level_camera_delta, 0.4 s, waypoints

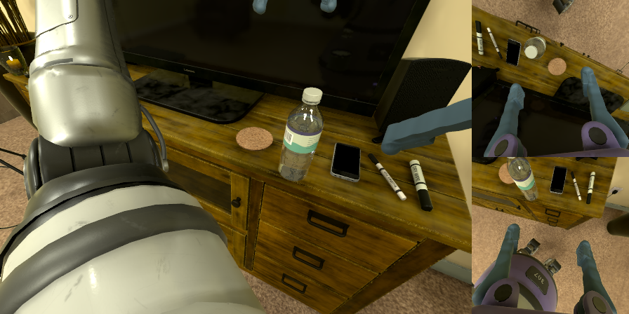R 198 130 131, 9 86 50, 89 16 -43, 100. L 93 53 413, -1 100 0, -98 -1 -19, 100. Camera 409, 0 68 73, 100 0 0

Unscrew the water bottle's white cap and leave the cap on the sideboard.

R492565526524476490500 L531534483500587499462
